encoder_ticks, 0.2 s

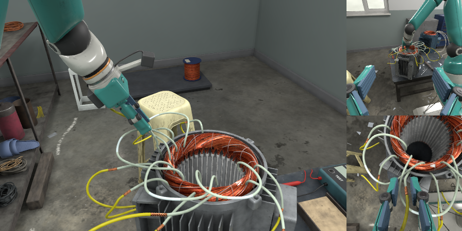R joints 19 5 131 -69 48 124, 338 -447 418, 3 -47 -88, -100 4 -5, 22. L joints 3 26 85 57 95 66, 465 70 673, -22 -96 -16, -97 23 -4, 96. Torso joints 515. Camera -175 -411 739, 84 -17 -52, -23 -97 -4
2266,2102,3540,1264,2598,3464,22,2082,2341,3018,2699,3123,2798,96,515

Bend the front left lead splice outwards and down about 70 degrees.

2273,2108,3543,1252,2590,3473,22,2082,2341,3018,2699,3124,2797,96,515
